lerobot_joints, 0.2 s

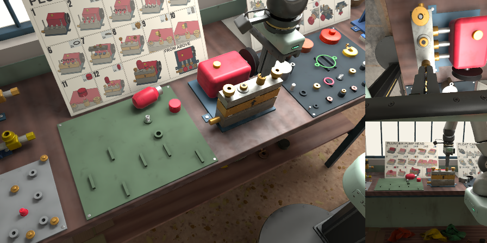R joints 18 17 -56 126 20 46 93, 186 -356 147, 0 -1 -100, 0 -100 1, 3. Torso joints 531. Camera 587 5 621, -28 -53 -80, -89 45 1
{"j1.pos": 18.1, "j2.pos": 17.1, "j3.pos": -55.8, "j4.pos": 125.5, "j5.pos": 19.8, "j6.pos": 46.0, "j7.pos": 93.5, "grip.pos": 2, "t1.pos": 530.7}

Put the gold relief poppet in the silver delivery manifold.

{"j1.pos": 18.7, "j2.pos": 17.8, "j3.pos": -55.3, "j4.pos": 125.8, "j5.pos": 20.6, "j6.pos": 45.3, "j7.pos": 92.7, "grip.pos": 0, "t1.pos": 530.7}
